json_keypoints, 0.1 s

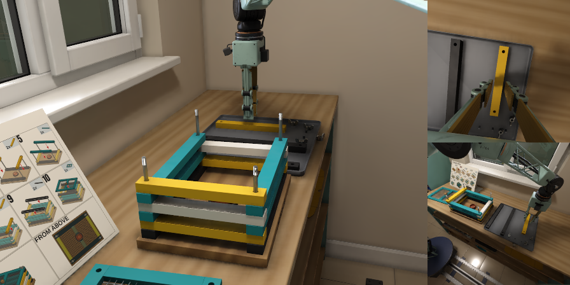R 969 -533 71, 0 0 -100, 49 -87 0, 38. Base. Camera 31 433 492, 71 -60 -37, -66 -75 -5
{"arm": {"points": [969.3, -533.7, 190.7, 954.6, -508.1, 70.8, 983.0, -558.6, 70.6]}, "base": [0.0, 0.0, 0.000]}

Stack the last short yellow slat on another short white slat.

{"arm": {"points": [969.9, -532.3, 180.7, 955.7, -507.6, 60.6, 983.7, -558.4, 60.8]}}
